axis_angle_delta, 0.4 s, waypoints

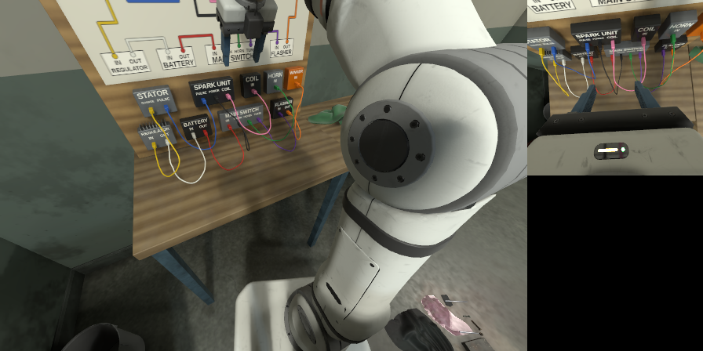R 530 161 1158, 46 19 -87, 39 -92 0, 70. Base. Camera 5 144 1255, 71 -5 -70, -7 -100 0

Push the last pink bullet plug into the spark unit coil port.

done
